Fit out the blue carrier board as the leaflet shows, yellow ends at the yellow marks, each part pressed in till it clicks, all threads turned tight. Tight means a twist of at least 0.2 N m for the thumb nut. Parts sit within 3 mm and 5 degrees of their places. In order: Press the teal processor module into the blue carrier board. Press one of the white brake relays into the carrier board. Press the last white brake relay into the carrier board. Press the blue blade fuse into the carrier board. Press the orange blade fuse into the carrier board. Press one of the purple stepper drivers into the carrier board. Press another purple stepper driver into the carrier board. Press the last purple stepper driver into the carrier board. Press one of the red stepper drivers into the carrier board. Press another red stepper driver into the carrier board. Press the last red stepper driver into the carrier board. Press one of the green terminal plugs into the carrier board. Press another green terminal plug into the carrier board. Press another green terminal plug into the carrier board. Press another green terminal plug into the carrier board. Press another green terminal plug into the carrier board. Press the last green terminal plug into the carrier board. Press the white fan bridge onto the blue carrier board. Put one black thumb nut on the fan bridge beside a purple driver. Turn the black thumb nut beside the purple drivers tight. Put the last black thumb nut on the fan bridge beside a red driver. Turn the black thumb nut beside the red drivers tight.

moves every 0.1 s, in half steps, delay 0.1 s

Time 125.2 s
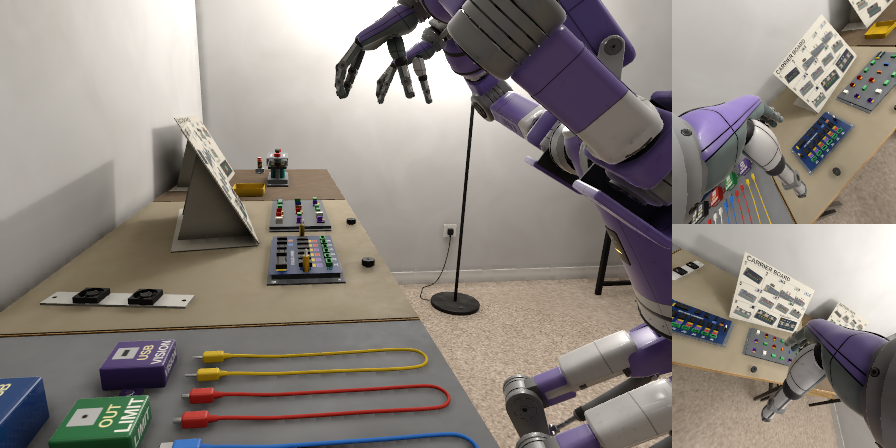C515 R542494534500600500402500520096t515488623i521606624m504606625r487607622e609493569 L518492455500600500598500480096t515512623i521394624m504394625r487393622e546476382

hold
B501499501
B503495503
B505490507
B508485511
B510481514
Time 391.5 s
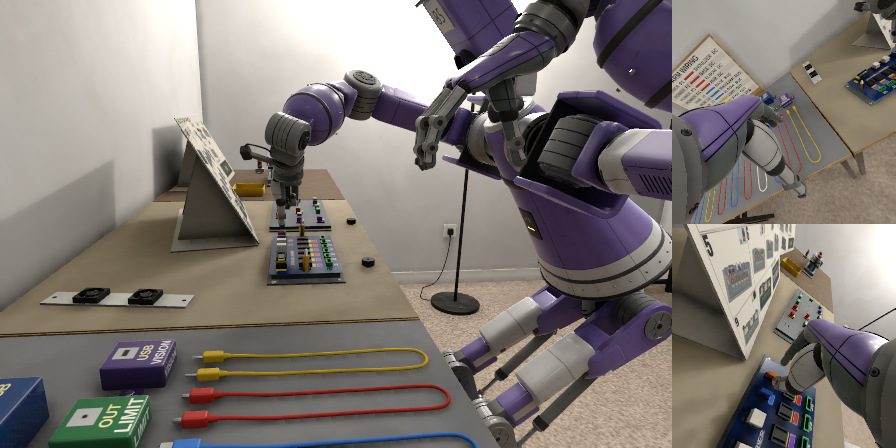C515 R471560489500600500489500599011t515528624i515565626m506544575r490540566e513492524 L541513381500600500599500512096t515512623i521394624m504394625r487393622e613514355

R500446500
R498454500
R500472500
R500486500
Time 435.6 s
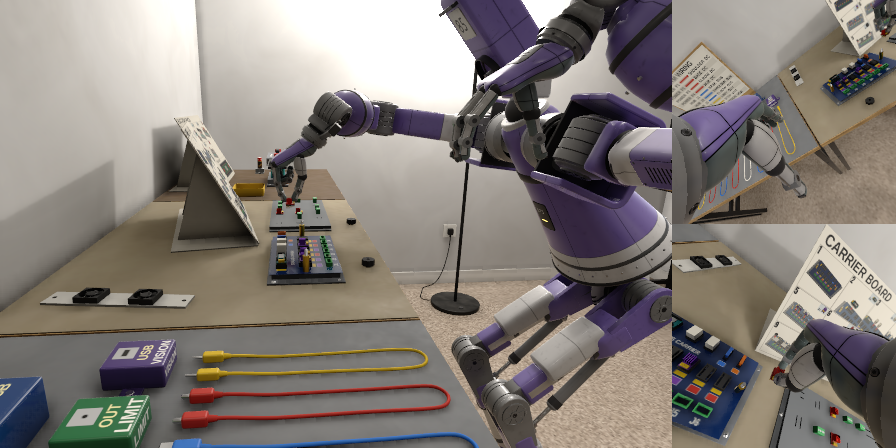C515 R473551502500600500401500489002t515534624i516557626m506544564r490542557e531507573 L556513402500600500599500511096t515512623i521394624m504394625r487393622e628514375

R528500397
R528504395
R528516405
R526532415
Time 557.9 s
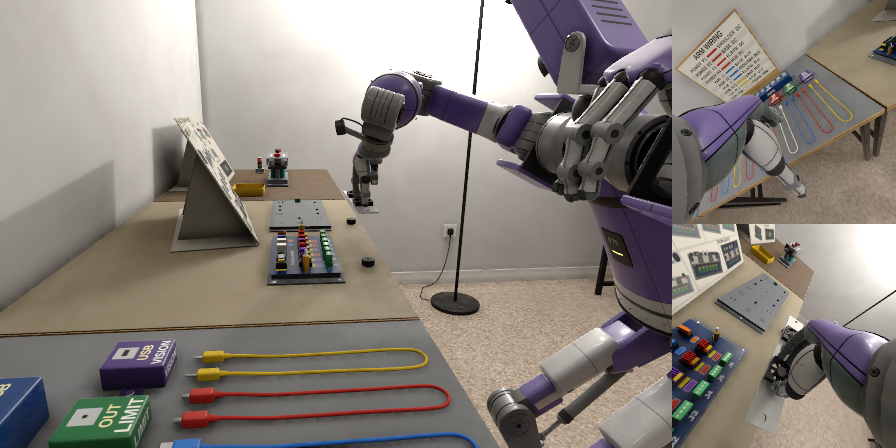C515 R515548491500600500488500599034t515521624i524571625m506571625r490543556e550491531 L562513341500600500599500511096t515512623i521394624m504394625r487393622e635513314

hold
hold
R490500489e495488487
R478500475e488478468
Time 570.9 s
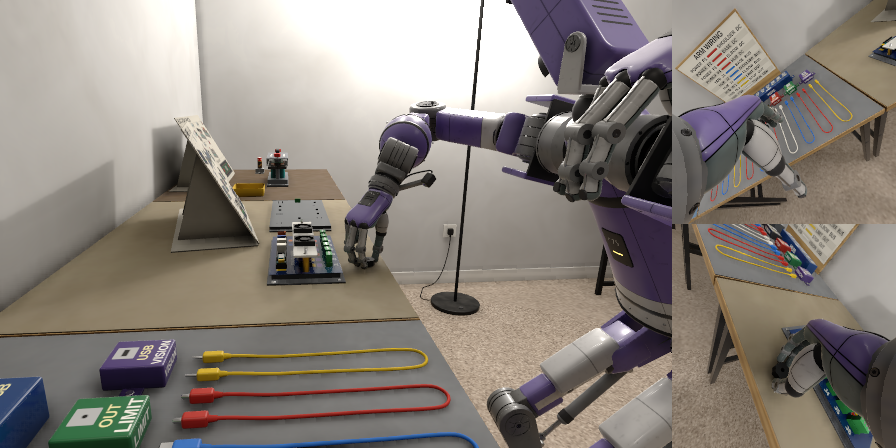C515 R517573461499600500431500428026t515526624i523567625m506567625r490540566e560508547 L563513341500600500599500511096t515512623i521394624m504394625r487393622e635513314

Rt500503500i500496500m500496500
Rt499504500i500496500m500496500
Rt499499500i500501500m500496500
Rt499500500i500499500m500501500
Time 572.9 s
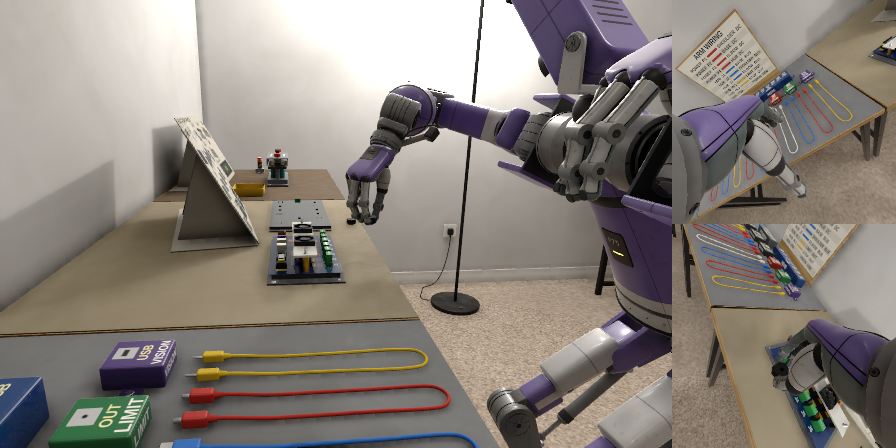C515 R517550461499600500431500428018t515529624i524563625m506562625r490542556e563500548 L563513341500600500599500511096t515512623i521394624m504394625r487393622e635513314

hold
R500498500
hold
hold
B504498500
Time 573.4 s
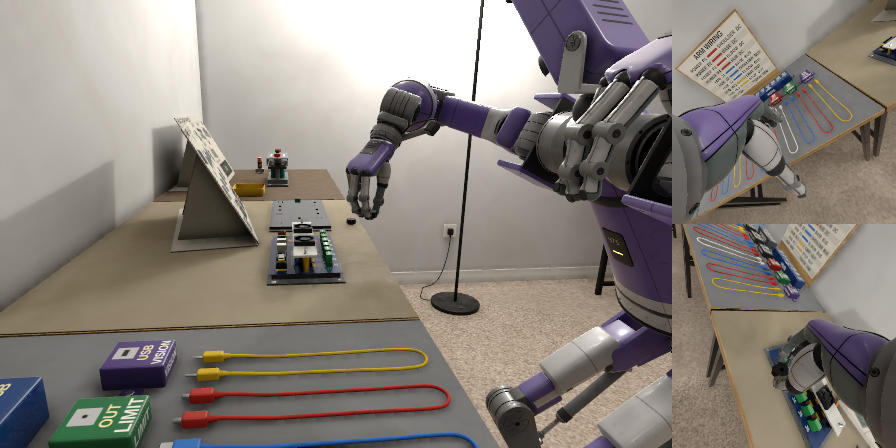C515 R517548461500600500431500428018t515529624i524563625m506562625r490543556e563498548 L563513341500600500599500511096t515512623i521394624m504394625r487393622e635513314

B514491500
B526483500
R492504503499500497500 B533477499
B534476499
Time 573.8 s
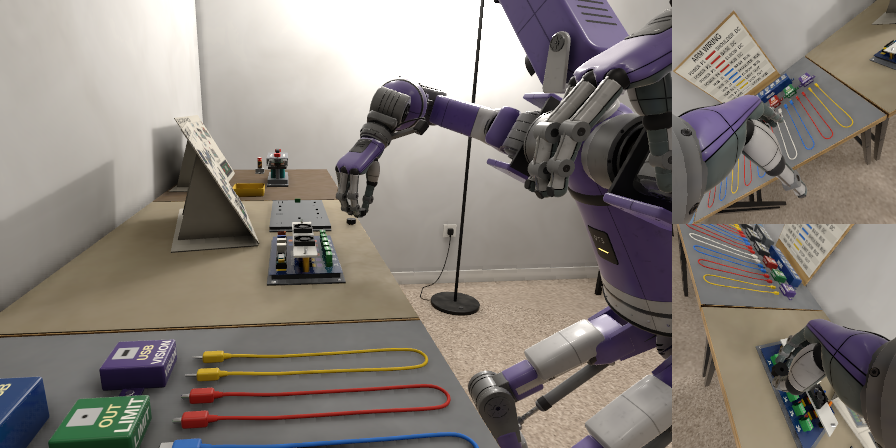C515 R510548464499600500431500428018t515529624i524563625m506562625r490543556e558498550 L555513344500600500599500511096t515512623i521394624m504394625r487393622e630513317

B526482499
B514491500
hold
hold
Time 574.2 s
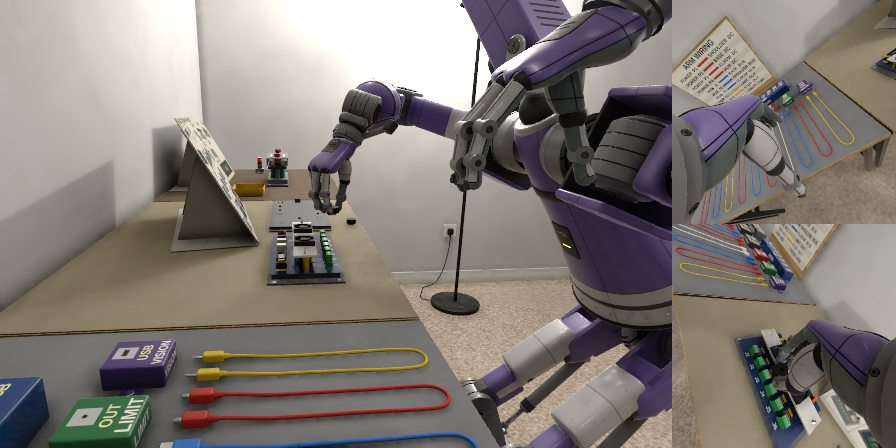C515 R499549470501600500431500428018t515529624i524563625m506562625r490543556e546498557 L544513351501600500599500511096t515512623i521394624m504394625r487393622e617513324

hold
hold
hold
hold
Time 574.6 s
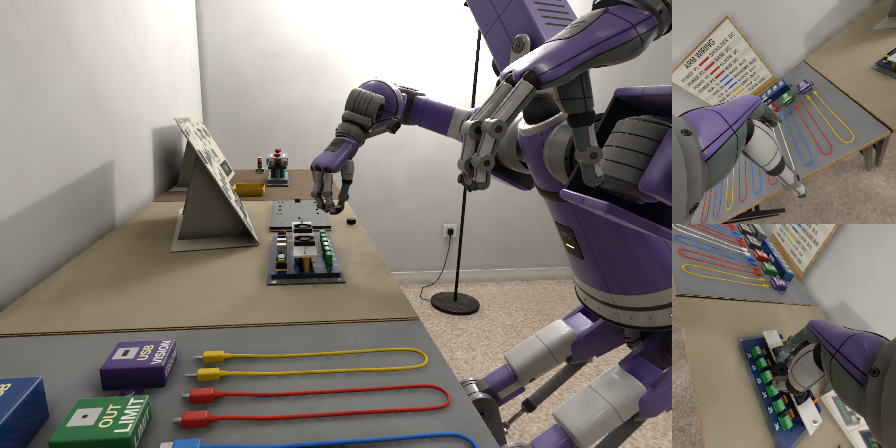C515 R500548470500600500431500428018t515529624i524563625m506562625r490543556e546498557 L545513350500600500599500511096t515512623i521394624m504394625r487393622e618513323

hold
R494502489500506500500
R487502475500514500500
R481504459500524500500
R475506446500534500500
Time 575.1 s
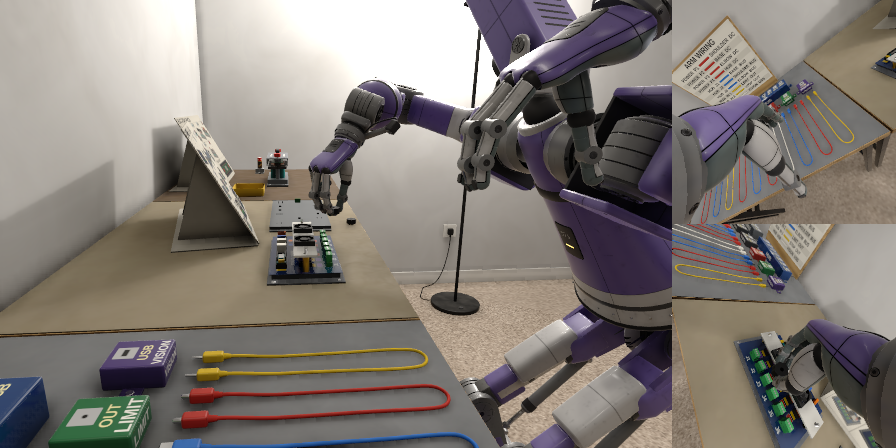C515 R499548467500600500428500431018t515529624i524563625m506562625r490543556e544497554 L545513350500600500599500511096t515512623i521394624m504394625r487393622e618513323

R471506440500536500500
R470506437499536502500t502511497i498494498
R472510438499538502500t502513496i498493498m500495498e451478418
R473514441501536503500t502515496i498492498
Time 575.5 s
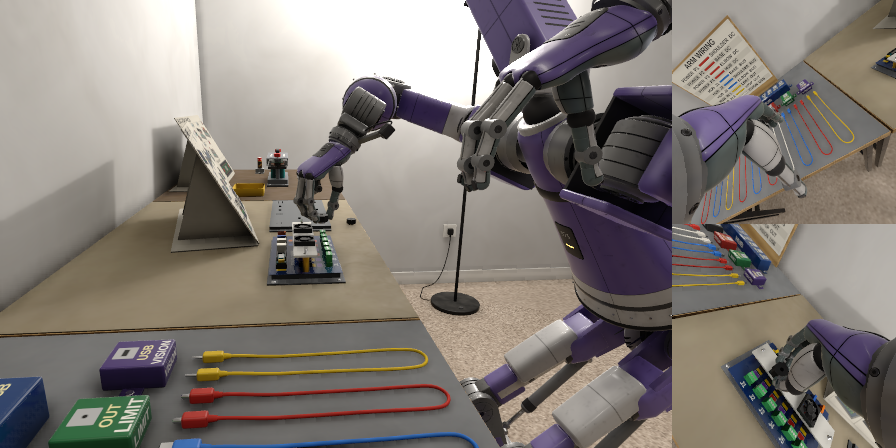C515 R493550455501600500413500451018t515529624i524563625m506562625r490543556e533493541 L545513350500600500599500511096t515512623i521394624m504394625r487393622e618513323

R475520448502524501500m500494498
R479526458500512500500t501512497m500495498
R489526476499506502500t501510497i499493497m500496498
R497520492499502502500i499493498
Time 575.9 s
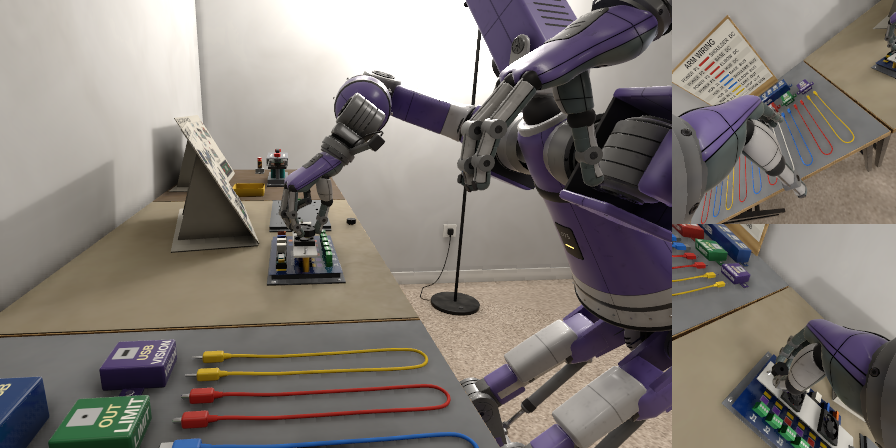C515 R488554444501600500405501468017t515530624i524563626m506561625r490543556e524492526 L545513350500600500599500511096t515512623i521394624m504394625r487393622e617513323

R501512498m500497499
hold
hold
hold
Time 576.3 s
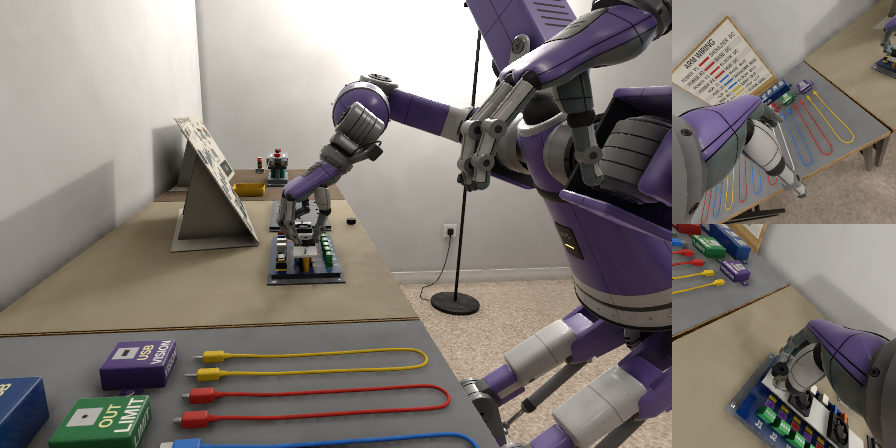C515 R487557443500600500405500469018t515529624i524563626m507562625r490543556e523493524 L545513350500600500599500511096t515512623i521394624m504394625r487393622e617513323

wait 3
R499504502
R501506503
R501508503
R499506502
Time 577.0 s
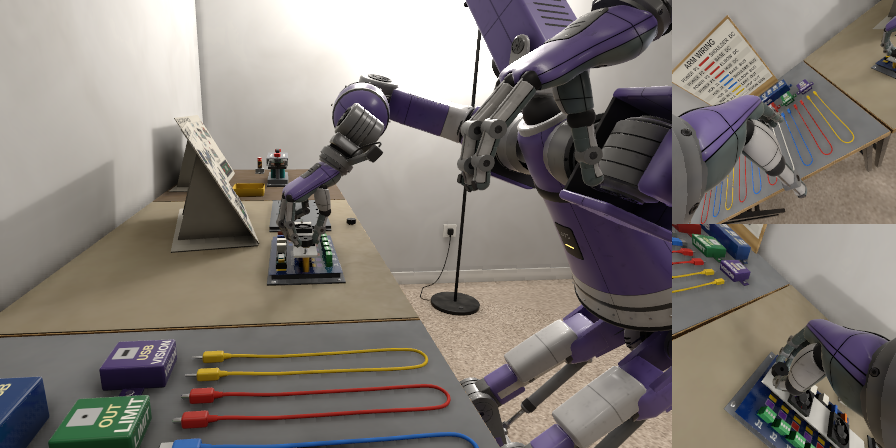C515 R487558443500600500405500469018t515529624i524563626m507562625r490543556e523494525 L545513350500600500599500511096t515512623i521394624m504394625r487393622e618513323

R498504499
R501502498
hold
hold
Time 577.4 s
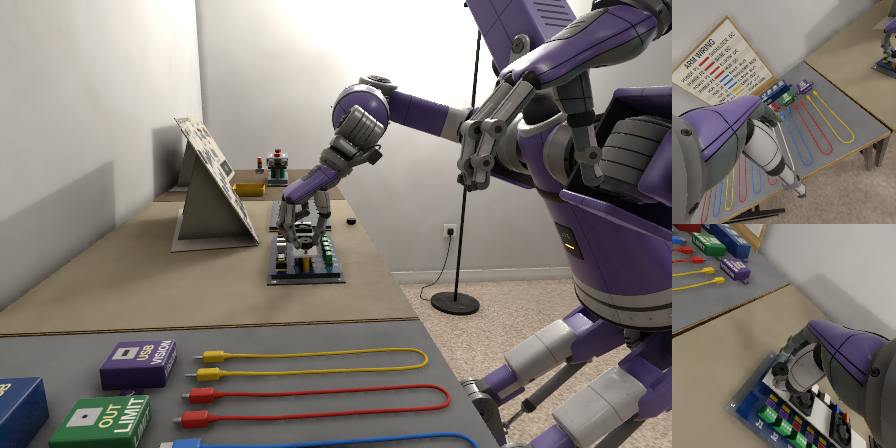C515 R487558443500600500405500469018t515529624i524563626m507562625r490543556e523494524 L545513350500600500599500511096t515512623i521394624m504394625r487393622e618513323

R502502501
R501502503
hold
R497502501
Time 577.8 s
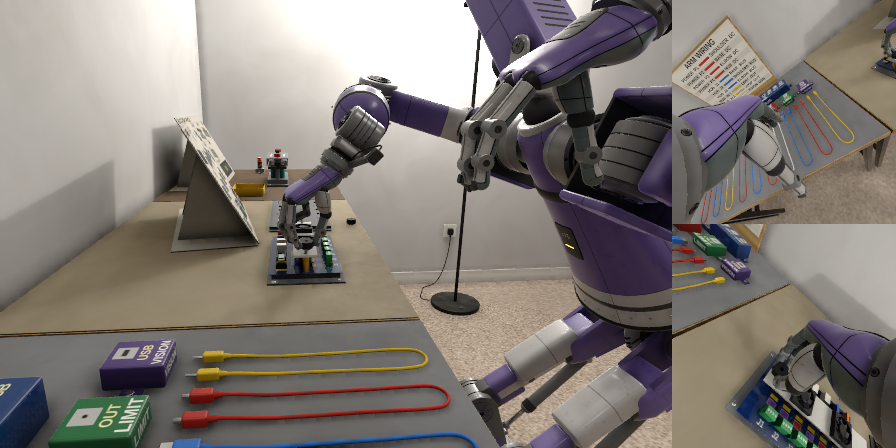C515 R487558443500600500405500469018t515530624i524563626m507562625r490543556e523494525 L545513350500600500599500511096t515512623i521394624m504394625r487393622e617513323

Rt501509498m499496498
R498502499
R501504498
hold
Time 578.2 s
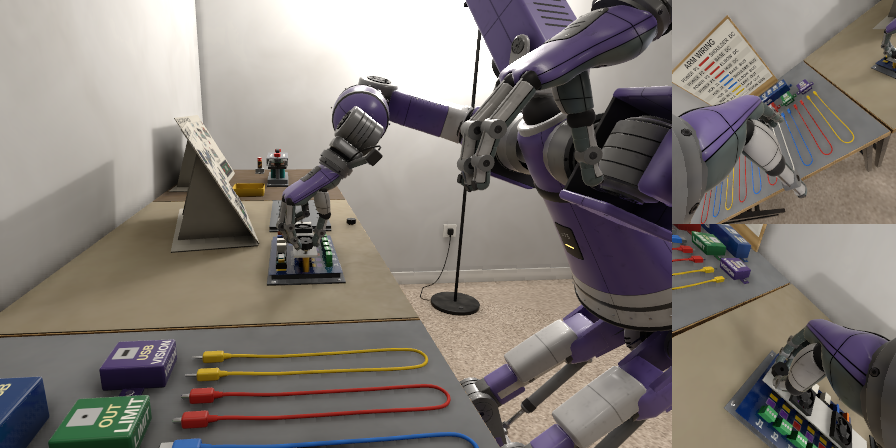C515 R487559443500600500405500469018t515529624i524563626m506561624r490543556e523495524 L545513350500600500599500511096t515512623i521394624m504394625r487393622e617513323

R502504501
R502504501
hold
hold
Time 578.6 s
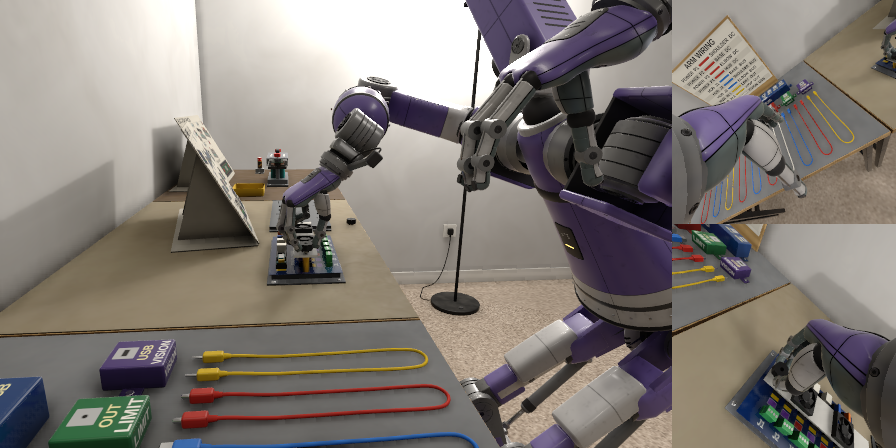C515 R487560443500600500405500469018t515529624i524563626m506561624r490543556e523495524 L545513350500600500599500511096t515512623i521394624m504394625r487393622e617513323

R500502500501544498500t501512497i499492498m500495499
R500502500501588498500t501514496i499491497m500494498e479484421
R501502498500610500500
R499502497500608500500
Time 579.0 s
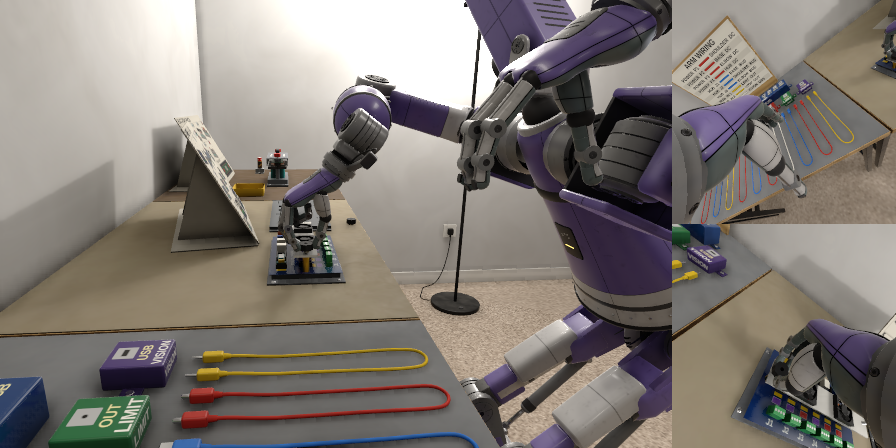C515 R487560443501600500400501500017t514529624i524563625m506561625r490543556e521494517 L545513350500600500599500511096t515512623i521394624m504394625r487393622e617513323

R499502497502610501500
R499502497502610501500
R499502497502610501500t504515496e500500409
R498502499500610500500e509484413
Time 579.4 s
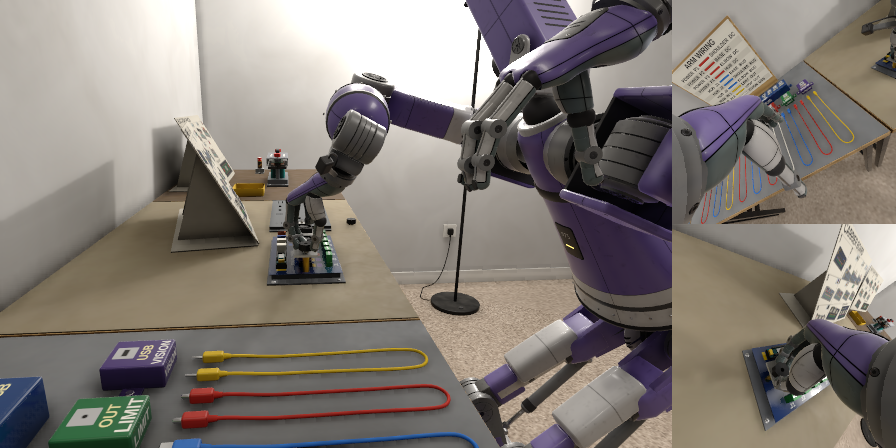C515 R487560443500600500430500571017t513529624i524562625m506561624r490543556e517495497 L545513350500600500599500511096t515512623i521394624m504394625r487393622e617513323

R498502499502610501500e514488421
R498500499500610500500
R496500498500608500500
R497502501500608500500
